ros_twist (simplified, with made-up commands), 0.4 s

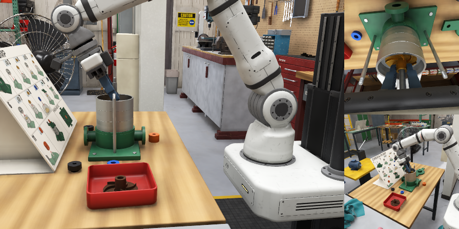R 534 6 147, -50 0 -87, 0 -100 0, 21. Camera 516 869 319, -16 -96 -25, -99 15 3

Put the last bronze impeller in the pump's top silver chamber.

twist: {linear: {x: 0.001, y: 0.000, z: 0.000}, angular: {x: 0.00, y: 0.00, z: 0.00}}
gripper: {position: 0.036}
